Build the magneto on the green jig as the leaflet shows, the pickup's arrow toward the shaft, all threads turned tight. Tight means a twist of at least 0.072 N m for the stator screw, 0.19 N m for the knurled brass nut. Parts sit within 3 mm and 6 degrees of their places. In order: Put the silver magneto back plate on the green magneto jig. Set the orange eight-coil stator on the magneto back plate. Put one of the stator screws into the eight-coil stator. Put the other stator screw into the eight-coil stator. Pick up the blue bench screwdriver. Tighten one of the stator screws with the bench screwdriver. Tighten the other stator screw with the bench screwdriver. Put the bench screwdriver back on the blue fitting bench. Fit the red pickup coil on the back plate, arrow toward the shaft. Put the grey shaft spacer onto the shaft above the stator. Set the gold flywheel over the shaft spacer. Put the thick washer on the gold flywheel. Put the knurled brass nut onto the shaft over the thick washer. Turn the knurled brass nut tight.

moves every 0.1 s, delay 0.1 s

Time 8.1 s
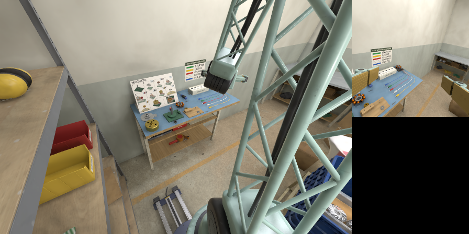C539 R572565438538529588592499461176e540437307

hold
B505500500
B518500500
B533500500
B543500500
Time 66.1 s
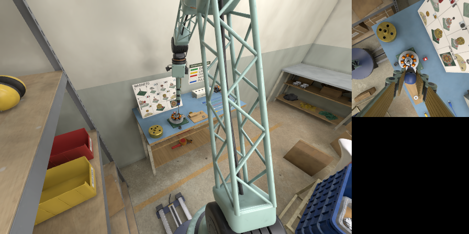C539 R505615463500600500524500597030e523466366

R501504500500542500500
R501504499501542500500
R501504499501542500500
R501504500500538500500
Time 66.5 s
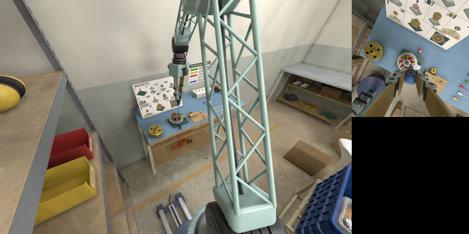C539 R505615463500600500574500567030e523466365

R500504501500523500500
R500504500500508500500
R500504500
hold
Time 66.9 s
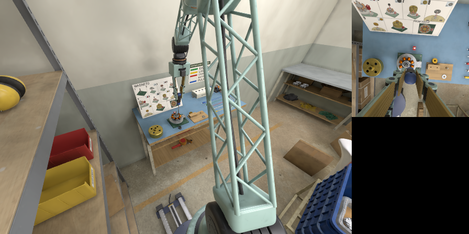C539 R506615463500600500590500544030e523466366

R500503500
R500499500
R500495500500497500500
R500495500500482500500
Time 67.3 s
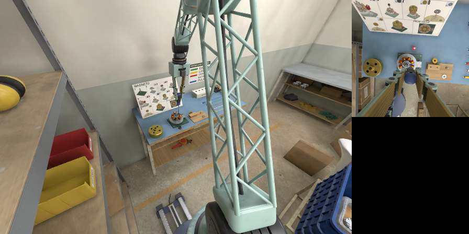C539 R506614463500600500589500545030e523466365

R500497500500467500500
R500500500500460500500
R500500500500459500500
R500500500500459500500
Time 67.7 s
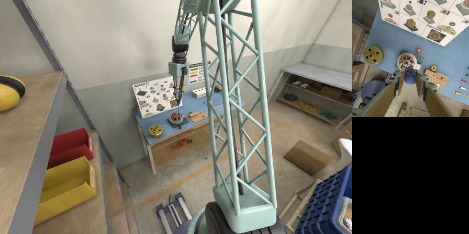C539 R505613463500600500554500584030e523466365

R500500500500459500500
R499500500500459500500
R499500500500459500500
R500500500500459500500
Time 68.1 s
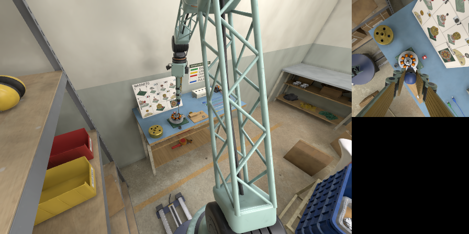C539 R505613463500600500497500600030e523466365

R500500500500459500500
R500500500500459500500
R500500499500458500500
R500500499500458500500
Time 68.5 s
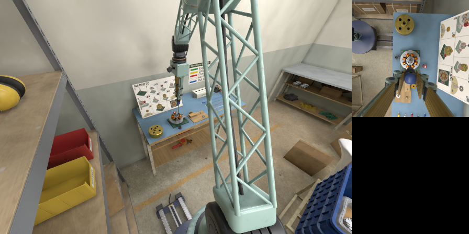C539 R505613463500600500447500585030e523466365

R500499499500459500500
R500499500500459500500
R500500500500458500500
R500500500500459500500
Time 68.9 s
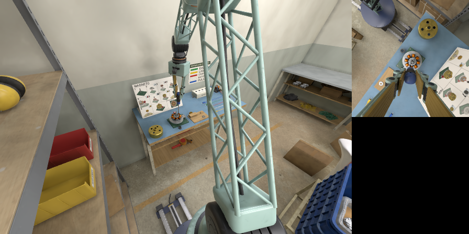C539 R505613463500600500405500531030e523466365

R500500499500459499500
R500499499500459499500
R500500500500459500500
R500500500500458500500
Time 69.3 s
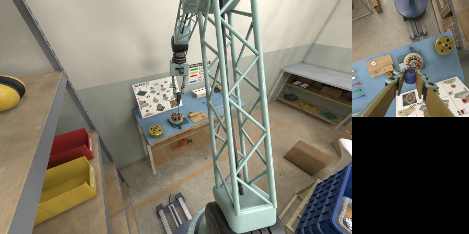C539 R505613463500600500402500479030e523466365

R501500500500458500500
R500500500500459500500
R501500500500459500500
R500500500500459500500
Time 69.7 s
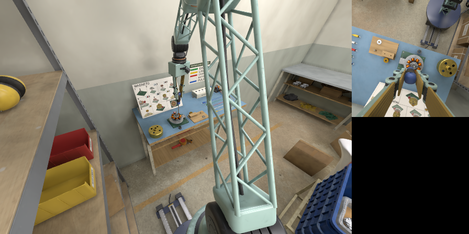C539 R505613463500600500432500427030e523466365

R501499499500459500500
R500499500500458500500
R500500500500458500500
R500500500500459500500
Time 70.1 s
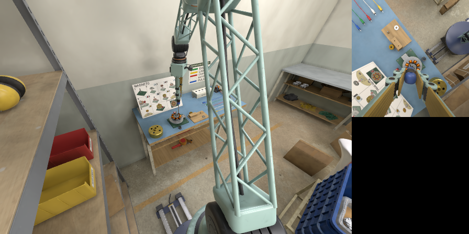C539 R505613463500600500486500401030e523465365

R501500500500459500500
R501500500500461500500
R500500501500474500500
R500501500
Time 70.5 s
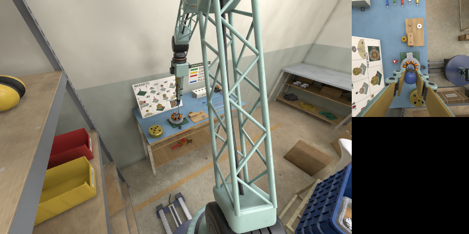C539 R506613463500600500542500409030e523466365

R500503500500498500500
R500505500
R500504500
hold
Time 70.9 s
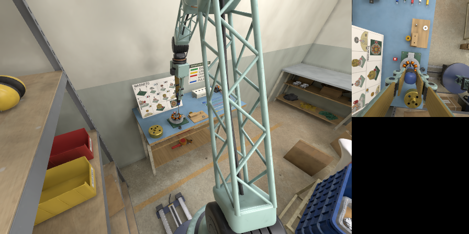C539 R506615463500600500546500411030e523466365

hold
R500501500500517500500
R500502500500534500500
R500502500500541500500
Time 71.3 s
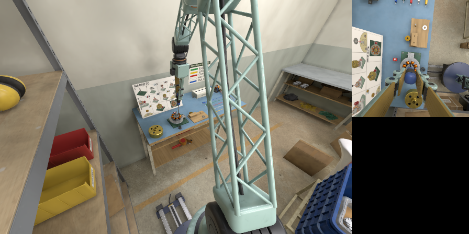C539 R506615463500600500531500405030e523466365

R500502500500541500500
R500502500500542500500
R499502500500542500500
R499502500500542500500
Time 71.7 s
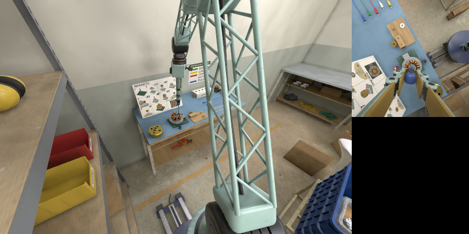C539 R506615463500600500464500407030e523466365

R499502500500542500500
R500502500500542501500
R500502500500541501500
R500502500500542501500
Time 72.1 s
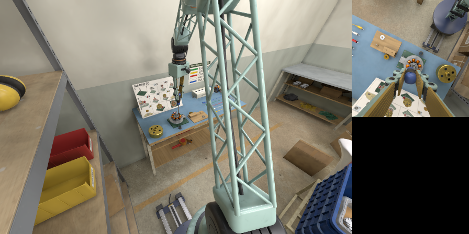C539 R505615463500600500417500444030e523466365

R499502500500542500500
R499502501500542500500
R499502501500542500500
R500502501500542501500
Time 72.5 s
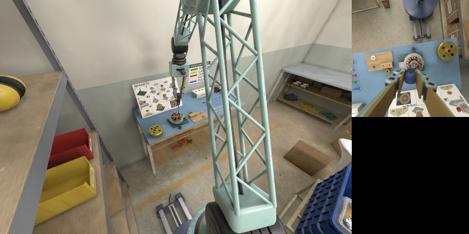C539 R505615463501600500400501501030e522466366

R500502500501542501500
R500502500501542500500
R500502501500541500500
R500502501500541500500
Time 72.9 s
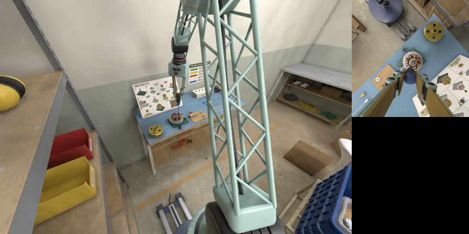C539 R505615463500600500415500552030e522466366

R501502501500542501500
R500502500501542500500
R500502500501542500500
R500502501500542500500
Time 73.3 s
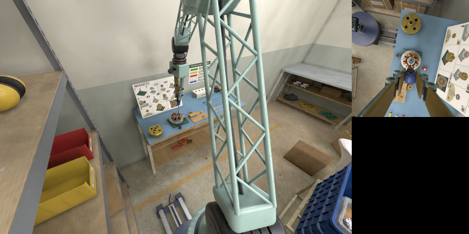C539 R505615463500600500466500594030e523466366

R501502501500542500500
R501502501500542500500
R500502500501542500500
R500502499501542500500
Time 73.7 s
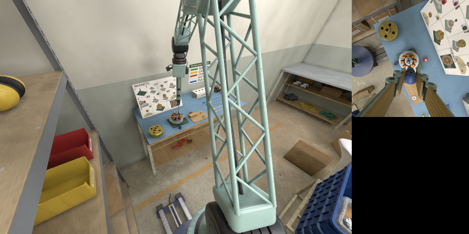C539 R505615464500600500519501598030e523466366

R500502500500542500500
R501502500500541500500
R501502500500542500500
R501501500500541500500
